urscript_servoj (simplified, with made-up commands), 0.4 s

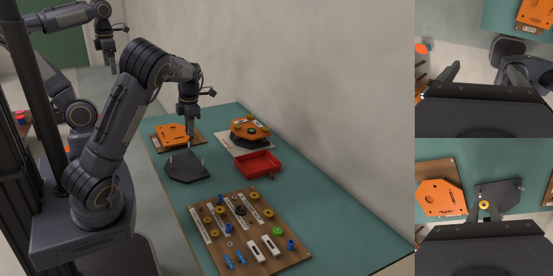R joints -29 35 11 92 -24 69 52, 414 16 122, -1 -1 -100, -3 -100 1, 23. L joints -3 -28 -12 104 -26 99 -7, 203 382 276, 0 0 -100, 10 -100 0, 110. Torso joints 430. Base. Camera 107 -821 663, 35 77 -54, 91 -40 2
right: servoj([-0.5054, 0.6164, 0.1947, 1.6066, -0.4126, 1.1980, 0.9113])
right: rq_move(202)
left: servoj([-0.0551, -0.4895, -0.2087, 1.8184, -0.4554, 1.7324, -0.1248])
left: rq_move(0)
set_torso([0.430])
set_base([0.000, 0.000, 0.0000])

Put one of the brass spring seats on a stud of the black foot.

right: servoj([-0.5172, 0.6450, 0.1921, 1.5910, -0.4130, 1.1804, 0.9312])
right: rq_move(216)
left: servoj([-0.0551, -0.4889, -0.2095, 1.8179, -0.4547, 1.7328, -0.1254])
set_base([0.000, 0.000, 0.0002])
